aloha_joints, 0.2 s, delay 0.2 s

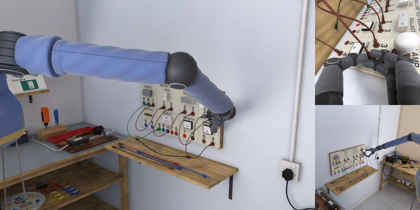R joints 69 81 -98 73 2 32 85, 851 -794 1079, 81 41 -42, 42 10 90, 0, tips 0 -11 159, 15 15 162, -15 -1 158. Torso joints 887. Base. Camera -831 -1059 1577, 92 31 -24, 32 -95 -1
[1.196, 1.408, -1.707, 1.265, 0.043, 0.562, 1.480, 0.00, 0.000, -0.011, 0.159, 0.015, 0.015, 0.162, -0.015, -0.001, 0.158, 0.887, 0.000, 0.000, 0.000]

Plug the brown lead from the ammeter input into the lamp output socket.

[1.196, 1.396, -1.704, 1.244, 0.040, 0.570, 1.480, 0.00, 0.000, -0.003, 0.154, 0.015, 0.003, 0.156, -0.015, -0.004, 0.157, 0.887, 0.000, 0.000, 0.000]
